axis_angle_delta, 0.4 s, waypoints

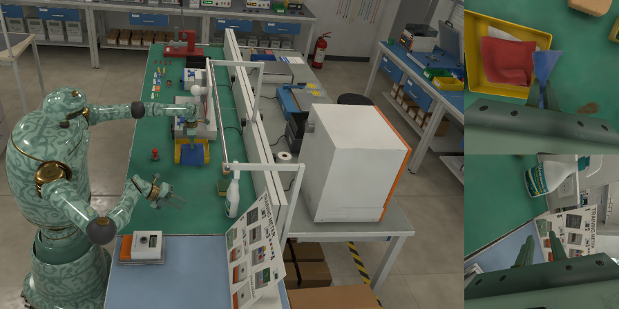R 576 -200 970, 87 0 -50, 50 -2 87, 30. L 640 310 915, 6 -7 -100, -2 -100 7, 9. Base. Camera 533 -1404 2107, 15 80 -58, 99 -12 9

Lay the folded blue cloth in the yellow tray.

right position: 0.0 0.0 0.0
left position: 0.3 5.1 -0.6; rotation: -1.00 -0.03 -0.05 2.5; gripper: 0.5
base: 0.0 0.0 0.0
